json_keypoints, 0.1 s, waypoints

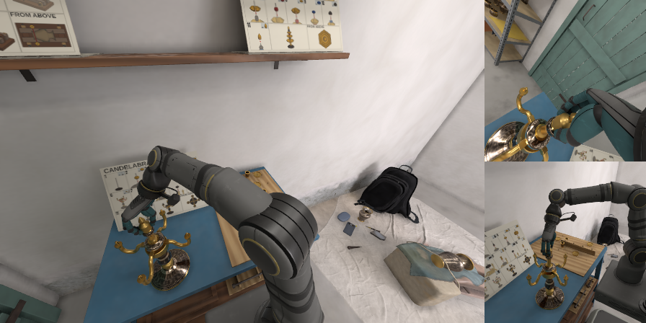R 364 292 286, 0 0 -100, -16 99 0, 19, tips 8 23 104, 20 53 105, 5 56 105. Base. Camera 20 128 707, 76 -29 -59, -36 -93 0
{"arm": {"points": [364.1, 291.9, 406.0, 366.7, 272.6, 286.0, 360.6, 311.3, 286.0], "thumb": [8.0, 22.5, 104.0], "index": [20.4, 52.6, 105.0], "middle": [5.1, 56.0, 105.4]}, "base": [0.0, 0.0, 0.000]}

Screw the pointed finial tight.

{"arm": {"points": [365.6, 292.2, 406.8, 363.1, 280.4, 286.8, 367.7, 304.1, 286.9], "thumb": [17.7, 53.5, 90.1], "index": [17.5, 38.5, 99.9], "middle": [4.8, 39.7, 98.1]}, "base": [0.2, 0.7, 0.000]}
